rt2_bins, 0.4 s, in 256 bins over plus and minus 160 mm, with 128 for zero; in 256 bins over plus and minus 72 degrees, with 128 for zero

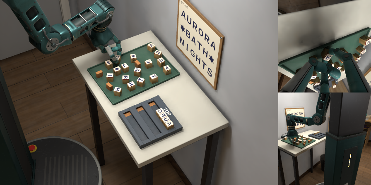R 370 202 33, 37 -13 -92, 87 -29 39, 33, tips 0 30 106, 19 11 156, -19 11 156. Base. Camera 391 -1190 1357, 4 67 -74, 100 -8 -2

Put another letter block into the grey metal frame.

0 128 128 133 128 128 128 225 128 128 128 125 126 127 130 127 127 128 128 128
